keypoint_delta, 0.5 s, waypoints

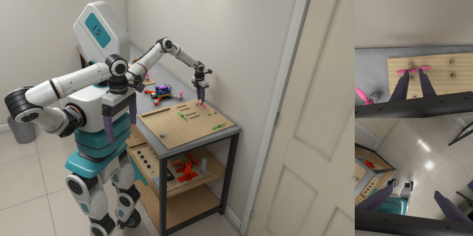R -187 617 864, 0 100 0, -46 0 -89, 128. L 199 962 1745, 14 99 10, 59 0 -81, 30. Base. Camera 1020, 2 54 84, 100 -3 0

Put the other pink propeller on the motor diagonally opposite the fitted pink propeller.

R500500500 L503528503500500499500500499 B500500500
